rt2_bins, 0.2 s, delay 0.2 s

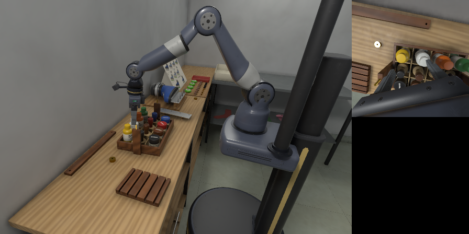R 574 187 141, 8 5 -100, 55 -84 0, 84. Base. Camera 121 884 564, 29 -84 -45, -93 -35 5

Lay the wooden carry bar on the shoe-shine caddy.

0 138 138 128 127 130 155 60 128 128 128
